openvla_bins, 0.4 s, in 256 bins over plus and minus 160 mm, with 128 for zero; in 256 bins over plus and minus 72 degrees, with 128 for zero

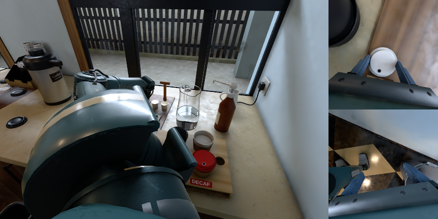R 181 990 229, 1 81 58, 36 54 -76, 110. L -150 34 841, -33 72 61, 18 -58 79, 73. Base. Head 70 36. Camera 1420, 0 -80 -59

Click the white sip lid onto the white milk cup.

128 128 128 128 128 128 255 127 129 129 128 128 128 160 128 128 128 128 128
